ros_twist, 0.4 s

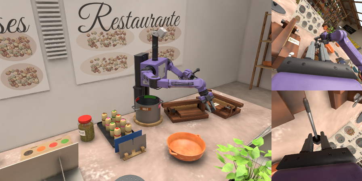R 693 -410 113, 51 -6 -86, 70 60 38, 27. L 542 -160 223, 69 -71 -11, -56 -63 54, 18. Base. Camera 813 -1722 752, -47 80 -37, 87 49 -3

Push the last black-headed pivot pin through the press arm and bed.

right_twist: {linear: {x: 0.000, y: 0.000, z: 0.000}, angular: {x: 0.00, y: 0.00, z: 0.00}}
right_gripper: {position: 0.000}
left_twist: {linear: {x: -0.027, y: -0.090, z: -0.163}, angular: {x: -0.19, y: -0.06, z: -0.09}}
left_gripper: {position: 0.000}
cmd_vel: {linear: {x: 0.000, y: 0.000}, angular: {z: 0.000}}
